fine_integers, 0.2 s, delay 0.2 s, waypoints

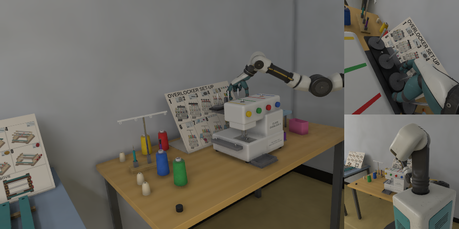R 706 -440 987, -3 -5 -100, 87 -50 0, 69, tips 15 5 124, 24 88 125, 6 88 125, -10 40 66, -21 39 59. Base. Camera 1133 905 1277, -4 -97 -25, -99 7 -10
70639,-43993,98719,26937,15526,-798,6852,1477,470,12438,2376,8821,12513,603,8824,12532,-996,4049,6565,-2132,3857,5917,0,0,0

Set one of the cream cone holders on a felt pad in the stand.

69573,-44922,105719,26928,15527,-800,5490,1477,870,12438,2376,8521,12513,603,8623,12532,-999,4052,6587,-2061,3871,5887,62,-50,1
